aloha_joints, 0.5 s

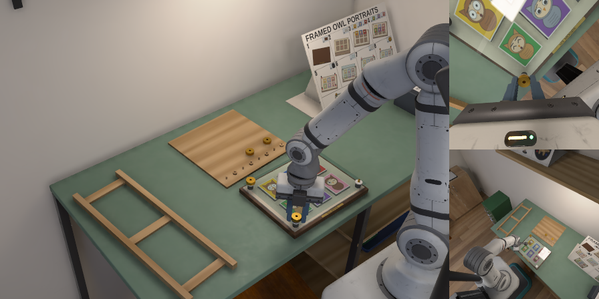R joints -20 6 142 0 32 65, 346 106 55, 0 0 -100, -70 -71 0, 24. Torso joints 508. Base. Camera -319 810 1032, 63 -46 -63, -58 -81 0
[-0.355, 0.100, 2.485, -0.004, 0.555, 1.139, 0.22, 0.508, 0.000, 0.000, 0.000]

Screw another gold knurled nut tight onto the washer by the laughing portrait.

[-0.352, 0.107, 2.482, -0.003, 0.554, 2.267, 0.12, 0.508, 0.000, 0.000, 0.000]
